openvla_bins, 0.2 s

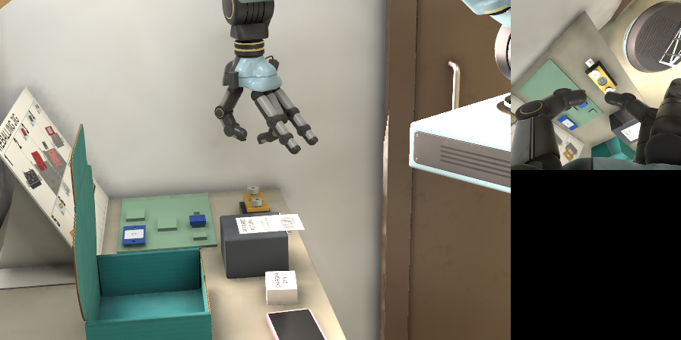R -6 -62 1741, 3 95 31, 82 15 -55, 28, tips 0 -27 158, 30 124 158, 0 25 160, -30 120 161. Camera 642, -3 -95 -31

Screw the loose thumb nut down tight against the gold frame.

129 125 127 128 128 128 47 128 128 128 128 128 128 128 128 128 128 127 129
